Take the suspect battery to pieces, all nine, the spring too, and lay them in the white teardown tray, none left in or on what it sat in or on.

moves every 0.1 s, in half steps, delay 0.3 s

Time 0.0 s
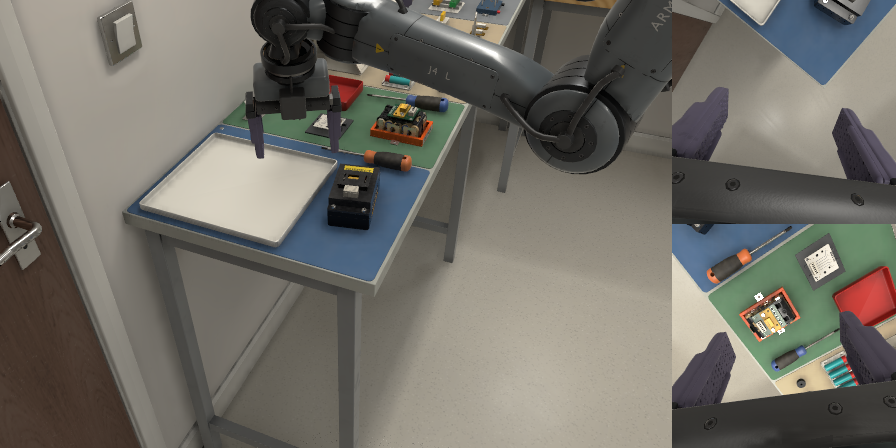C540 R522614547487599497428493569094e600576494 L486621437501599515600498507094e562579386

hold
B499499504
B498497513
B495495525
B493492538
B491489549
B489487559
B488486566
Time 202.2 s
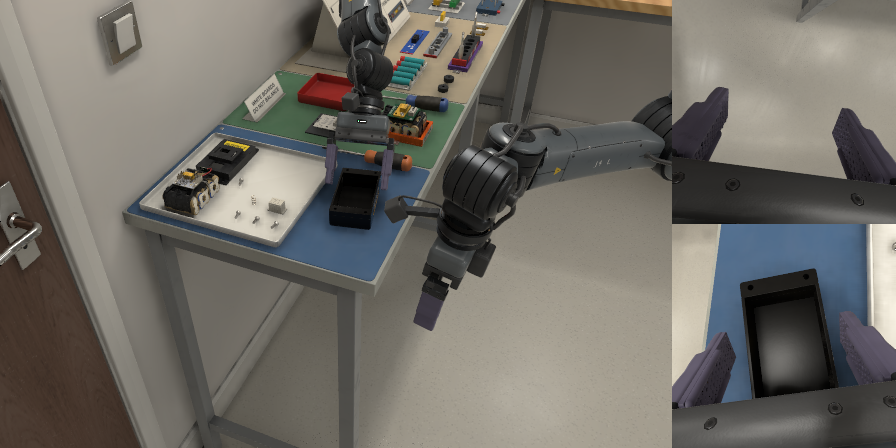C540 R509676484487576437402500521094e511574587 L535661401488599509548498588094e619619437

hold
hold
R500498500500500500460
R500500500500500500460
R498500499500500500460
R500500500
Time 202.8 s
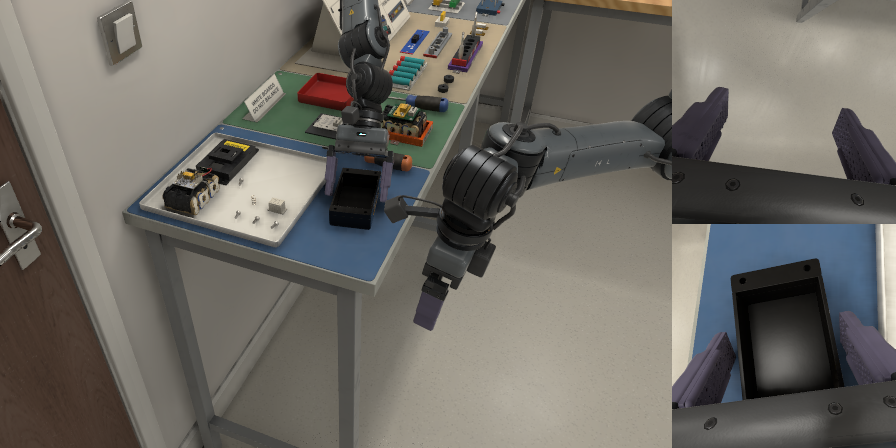C540 R509679484486576437402500521094e512577585 L535661401488599509548498588094e619619437

R500498500500500500460
R500502500500500500490
R500500500500500500490
R500488500500500500490
R500476500
R498472499
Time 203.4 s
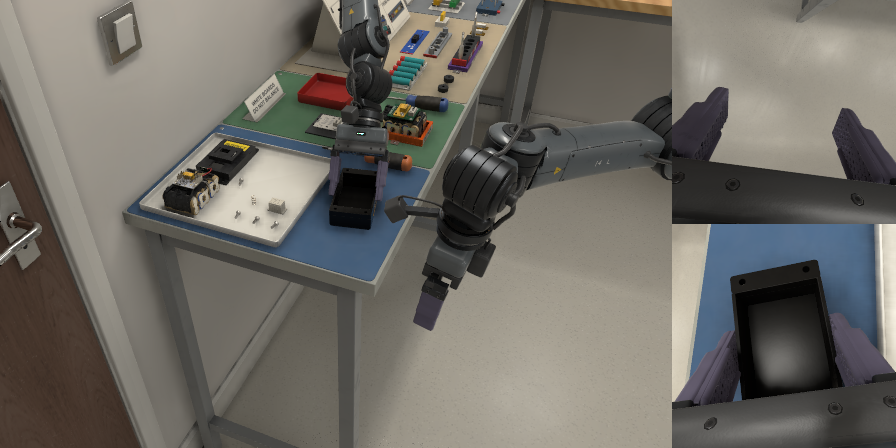C540 R509679483486576437402500521077e512577585 L535661401488599509548498588094e619619437

R499474502
R500484500
hold
hold
hold
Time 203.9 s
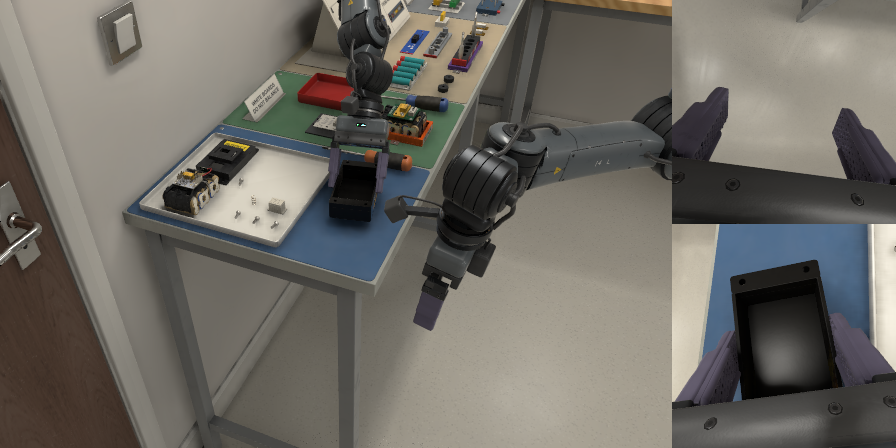C540 R509673484486576437402500521077e511573588 L535661401488599509548498588094e619619437

R499500502
hold
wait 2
R484488513500502500500
R463478526500504500500
R437478541500508500500
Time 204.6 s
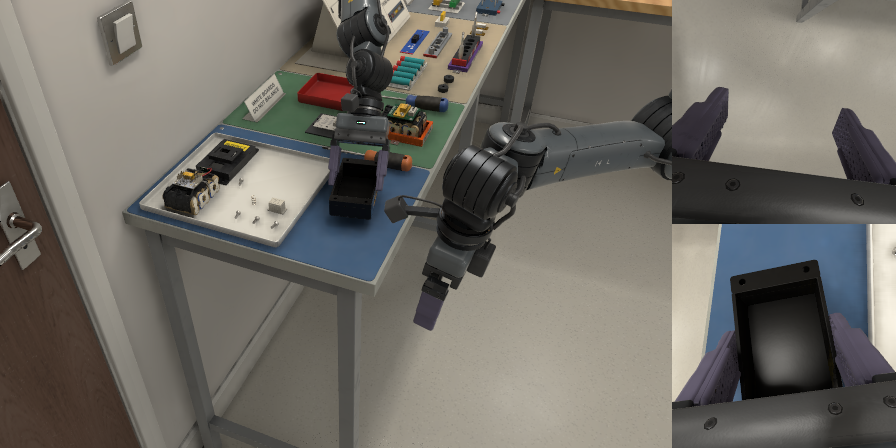C540 R509673484486576437402500521077e511573588 L535661401488599509548498588094e619619437

R422484552500514500500
R415488558500518500500
R417492558500518500500
R421504554500516500500
R433518546500514500500
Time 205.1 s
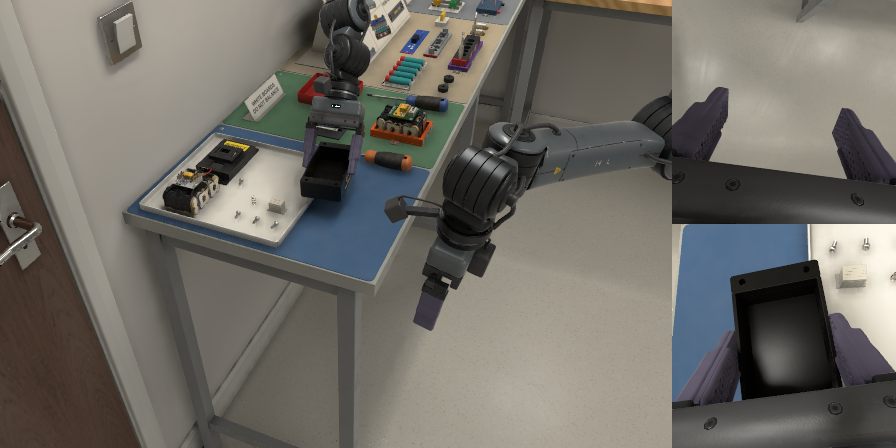C540 R492669495480576439405500531077e513565595 L535661401488599509548498588094e619619437

R461534527
R486542507
R500538500
R502526501500502500516
R500512500
